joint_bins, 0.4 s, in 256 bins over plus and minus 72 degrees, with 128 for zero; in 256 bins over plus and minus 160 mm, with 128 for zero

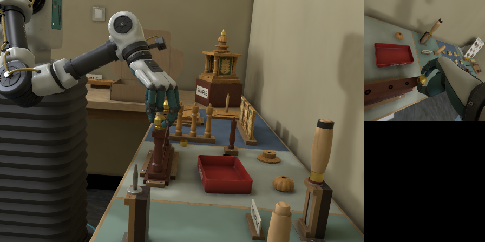R joints 21 36 104 14 -91 40, 499 -463 934, 1 0 -100, 79 -61 0, 31, tips 15 23 125, 24 70 125, 6 70 125, -10 40 66, -21 39 59. Torso joints 336. Base. Camera 568 -1233 1117, -2 97 -23, 100 4 7

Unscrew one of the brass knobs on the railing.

150 105 99 78 103 172 56 128 133 128 128 124 128 128 124 128 128 128 128 128 128 128 128 128 128 128
